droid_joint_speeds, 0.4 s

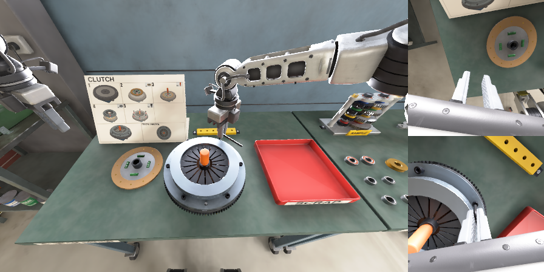R joints 105 18 -114 86 -74 73 14, 478 -64 147, 0 0 -100, 74 -67 0, 5. L joints 78 72 -62 95 -92 108 1, 419 419 233, 0 0 -100, -34 -94 0, 24. Torso joints 465. Base. Head 0 45. Camera 121 0 490, 71 0 -71, 0 -100 0

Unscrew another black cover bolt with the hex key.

[0.12, -0.09, -0.18, -0.01, 0.18, -0.13, 2.17, 1.00, 0.00, 0.00, 0.00, 0.00, 0.00, 0.00, 0.00, 0.78, 0.000, 0.000, 0.000, 0.000, 0.00, 0.00]
